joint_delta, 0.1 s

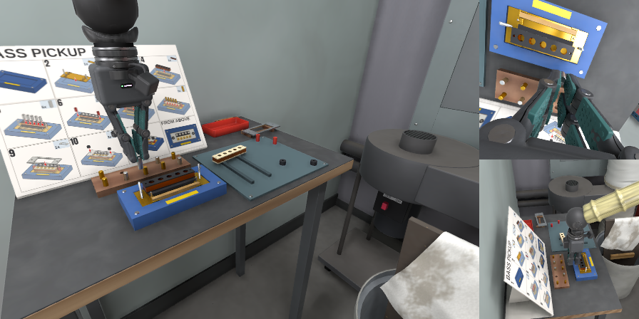R joints 135 -12 -23 81 28 -60 -8, 866 -279 91, 1 0 -100, 25 97 0, 8. Torso joints 497. Camera 455 -71 274, 55 -71 -44, -79 -62 1

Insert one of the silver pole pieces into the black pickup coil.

R524501518550489525498492
